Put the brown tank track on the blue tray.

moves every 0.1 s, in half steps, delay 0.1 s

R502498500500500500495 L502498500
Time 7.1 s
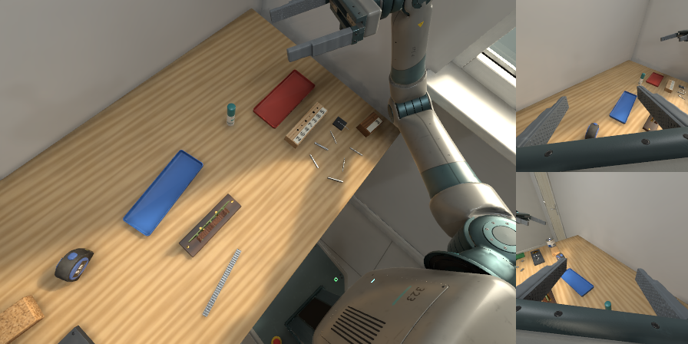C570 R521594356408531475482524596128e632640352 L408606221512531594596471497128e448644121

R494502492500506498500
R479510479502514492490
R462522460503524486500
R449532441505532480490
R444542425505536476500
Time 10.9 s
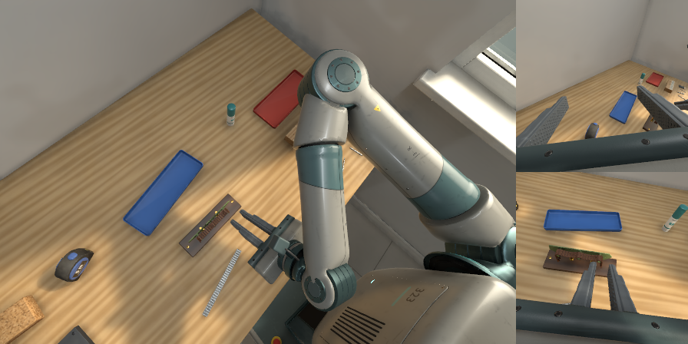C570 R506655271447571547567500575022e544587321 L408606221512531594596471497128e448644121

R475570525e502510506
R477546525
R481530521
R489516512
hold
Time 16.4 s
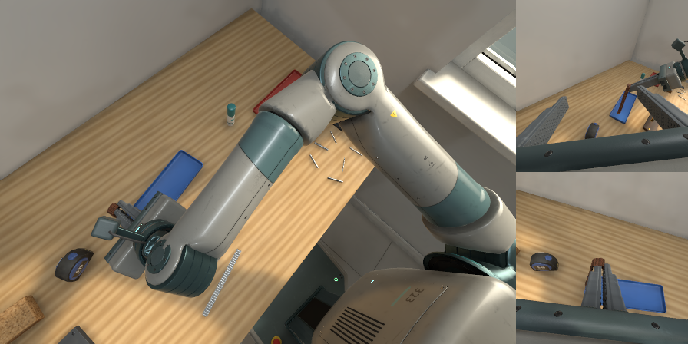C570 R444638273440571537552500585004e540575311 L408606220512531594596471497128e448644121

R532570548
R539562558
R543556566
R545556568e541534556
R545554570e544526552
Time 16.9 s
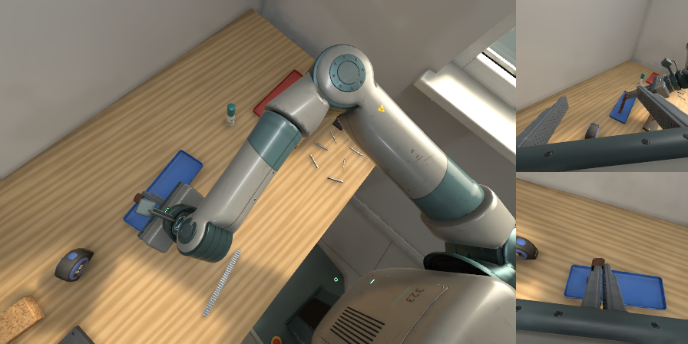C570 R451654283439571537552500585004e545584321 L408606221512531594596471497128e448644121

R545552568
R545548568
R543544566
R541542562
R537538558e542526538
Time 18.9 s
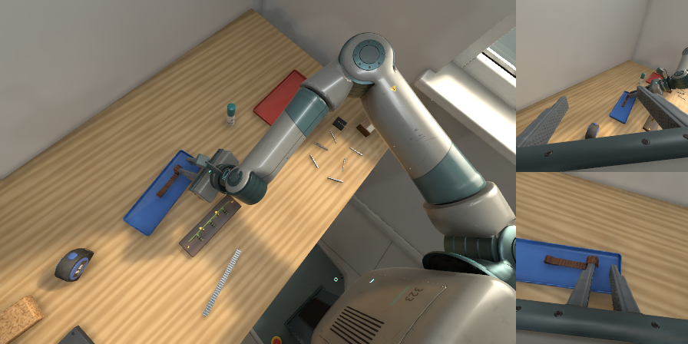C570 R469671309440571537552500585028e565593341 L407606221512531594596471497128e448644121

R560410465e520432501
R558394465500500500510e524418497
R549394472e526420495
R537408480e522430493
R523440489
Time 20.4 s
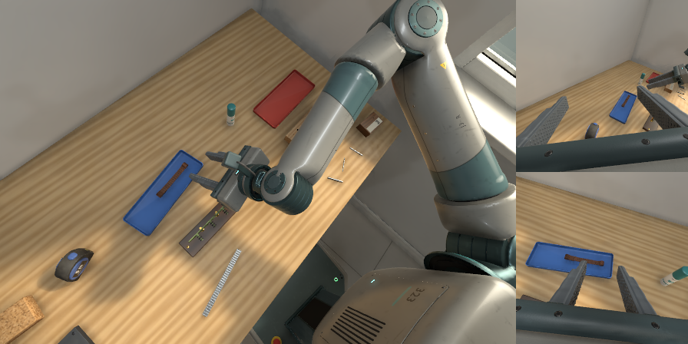C570 R482645301439571537552499586056e573573341 L408606221512531594596471497128e448644121

hold
hold
hold
hold
hold
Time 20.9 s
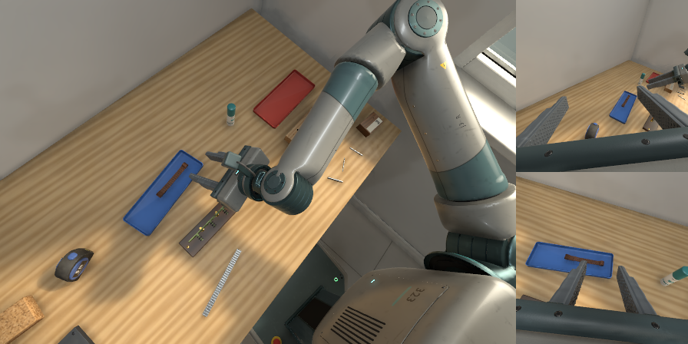C570 R482645301439571537552499586056e573573341 L408606221512531594596471497128e448644121

hold
hold
hold
hold
hold
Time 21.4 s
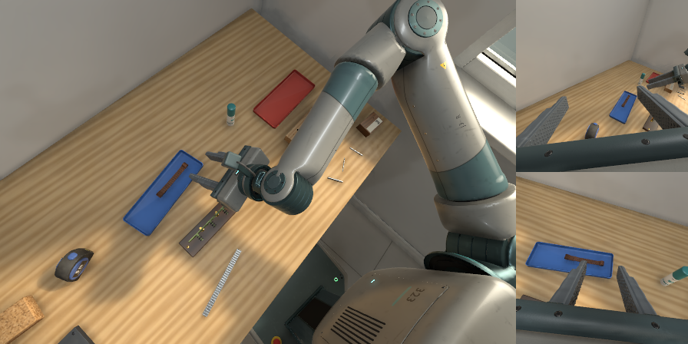C570 R482645301439571537552499586056e573573341 L408606221512531594596471497128e448644121

done
